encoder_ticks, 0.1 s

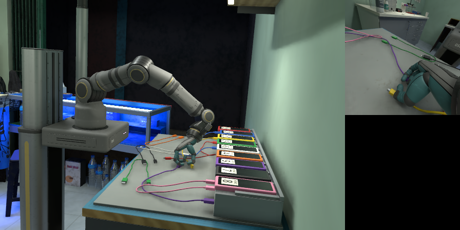R joints 22 62 32 78 121 -86 23, 496 -126 865, 27 -44 -86, -94 -30 -14, 3, tips 15 27 89, 15 51 91, 6 36 61. Torso joints 587. Base. Camera 618 -1252 1250, -16 97 -17, 98 17 6
2293,2748,2414,2931,3425,1075,2308,3,15,27,89,15,51,91,6,36,61,587,0,0,2048

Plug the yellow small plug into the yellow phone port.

2288,2755,2413,2917,3425,1071,2304,5,15,27,90,15,52,92,5,37,62,587,0,0,2048
